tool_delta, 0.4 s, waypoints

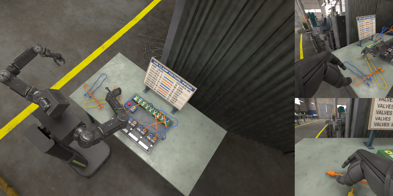R -138 1610 822, -27 79 55, 90 0 44, 14, tips 13 21 105, 12 58 106, 5 37 63, -8 33 55, -18 33 50. L -566 1337 891, 34 82 -46, -81 0 -59, 14, tips 13 -21 105, 12 -58 105, 6 -37 62, -8 -34 55, -18 -33 50. Base. Camera 1652, 9 90 42, 100 -10 0

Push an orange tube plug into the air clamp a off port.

R505507543501501501501t500500500i500500500m500500500r500500499l500500500 L500500500500500500499t500500499i500500500m500500499r500500500l500500500 B500500500
